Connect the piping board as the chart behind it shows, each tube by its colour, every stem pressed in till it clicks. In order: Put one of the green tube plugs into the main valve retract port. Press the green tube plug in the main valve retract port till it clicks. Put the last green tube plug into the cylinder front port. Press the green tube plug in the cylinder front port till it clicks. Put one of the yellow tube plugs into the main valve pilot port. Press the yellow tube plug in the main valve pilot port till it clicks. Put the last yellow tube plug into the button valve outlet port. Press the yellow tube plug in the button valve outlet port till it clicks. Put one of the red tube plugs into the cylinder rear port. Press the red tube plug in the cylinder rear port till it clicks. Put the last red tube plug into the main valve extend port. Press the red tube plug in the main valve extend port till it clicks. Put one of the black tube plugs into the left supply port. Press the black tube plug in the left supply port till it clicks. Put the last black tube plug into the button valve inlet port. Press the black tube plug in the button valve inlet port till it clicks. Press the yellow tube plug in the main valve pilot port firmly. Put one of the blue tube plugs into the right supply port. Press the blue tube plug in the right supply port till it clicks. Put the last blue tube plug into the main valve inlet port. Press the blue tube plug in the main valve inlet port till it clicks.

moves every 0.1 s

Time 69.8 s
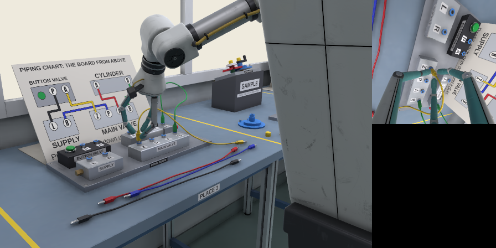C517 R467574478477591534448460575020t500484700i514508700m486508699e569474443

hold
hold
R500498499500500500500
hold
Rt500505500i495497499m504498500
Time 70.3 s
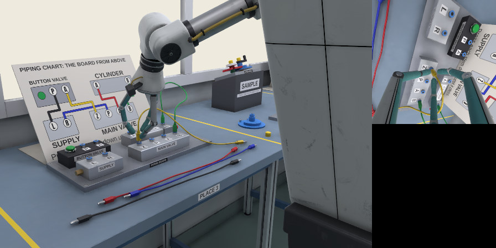C517 R467574477478592532448461576019t500484700i514508700m486508699e568473443

hold
Rt500505500i495497500m504498500
Rt500505500i496498500m504498500
Rt500505500i496498500m504498500
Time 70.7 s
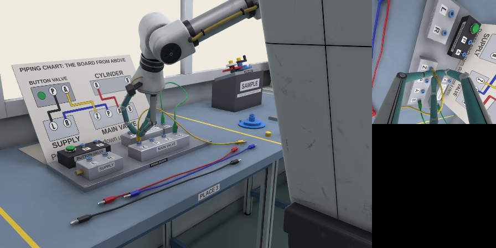C517 R467574477478592532448461576007t500492700i509505700m490505700e568473443

Rt500505500i499500500m500501500
R500500498t500502499i498499499m502499499
R500503498t500507497i490494496m510495496
R500506499t500512494i483490492m517490492
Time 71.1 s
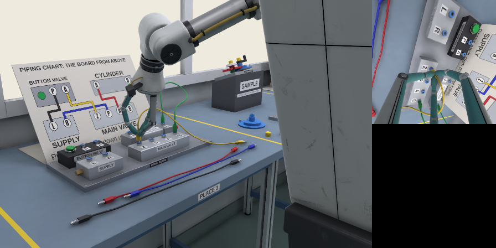C517 R467574477478592532448461576003t500495699i508504699m491505699e568473443

R500508499t500515494i479488491m521488491
R500510499t500507497i487493495m513493495
R500512499t500506498i486492494m514492495
R500513499t500507498i485491494m515491494
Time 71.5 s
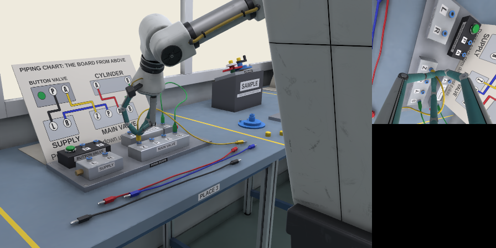C517 R467574477478592533448460576000t500498697i507505699m492504698e568474443

R501513498t500508497i483490493m517491493
R501514498t500509497i482489492m518490493
Rt500510496i481488491m520489491
R502514499
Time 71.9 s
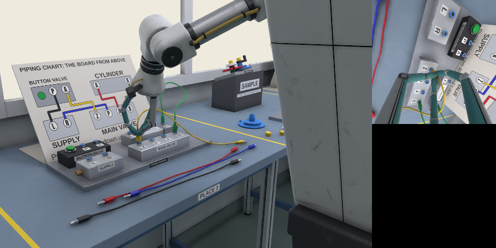C517 R467575477477592533448460575000t500499696i507505699m492505698e568474443

hold
R502514499
R502515498
hold
R502514498499500498500
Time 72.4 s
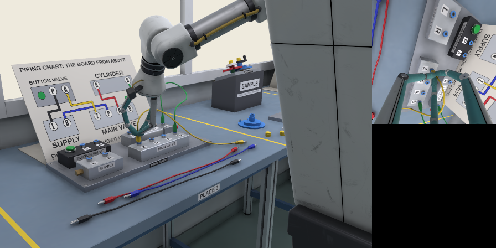C517 R467575477477591534448459575000t500499696i507505698m492505698e568475443

R502514498
R502511498i480488491
R502512498
R502513499
Rm520488492
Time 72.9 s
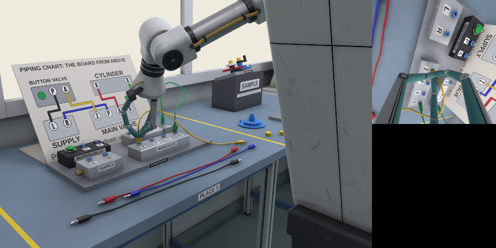C517 R467576477478591534448460575000t500499696i507505698m492505698e568475443

R502514498
hold
hold
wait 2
R501497499t500507498i482489493m518489493
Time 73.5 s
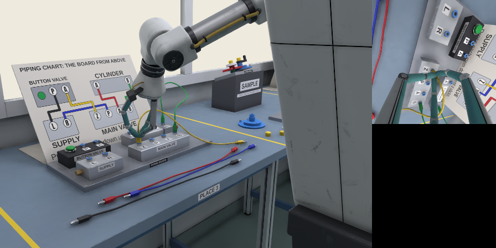C517 R467576477478591534448459575000t500499696i507505698m492505698e568475443

R502493498t500497500i493495497m507495497
R503489498499501499500t500486502i505502500m496502500
R504485495t500483503i509505501m492505501
R510477492i510507501m490507502
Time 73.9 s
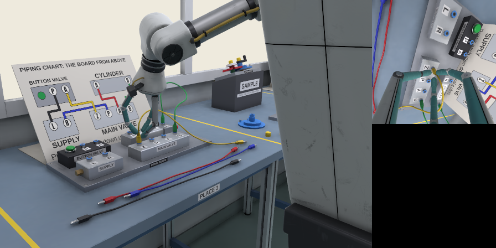C517 R468574477479592533448461576014t500486698i511506699m489506698e569474443

R517472490i506503501m494503501
R534468497500498498500i501501500m498501500
R548470506499496495500e544482495
R553478516496489488500
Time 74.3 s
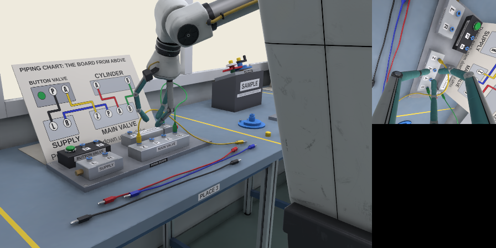C517 R480564476481593532445463575026t500481700i517510699m483510699e580469443

R548487520493483481500
R540495522491478476500
R534499523490476473500
R532502522490475472500
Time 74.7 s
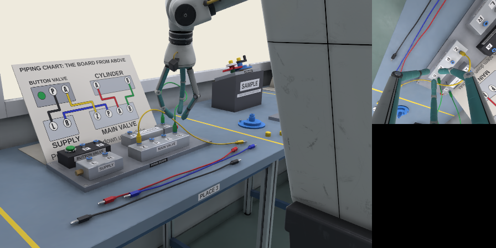C517 R494562483497598522424483563026t500481700i517510699m483510699e581464442

R530503522490475472500
R530506522491475473500e460499501
R530507523491475473500
R530509523491475473500e459516501
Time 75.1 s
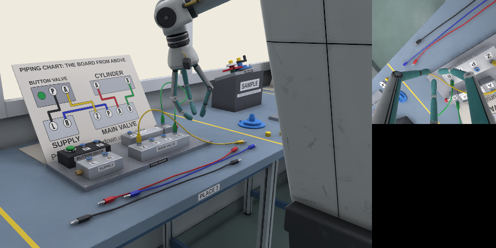C517 R506565491522597513409516538026t500481700i517510699m483510699e568463442

R529511523491475473500
R529513523491475473500
R529514522491475473500
R529517522491475473500e466535496
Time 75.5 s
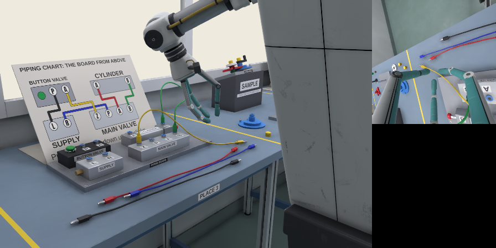C517 R519569500550585514414550504026t500481700i517510699m483510699e556470442

R529519522492476474500e471541496
R530522521493480478500
R529523519495484483500
R525522514e499532498
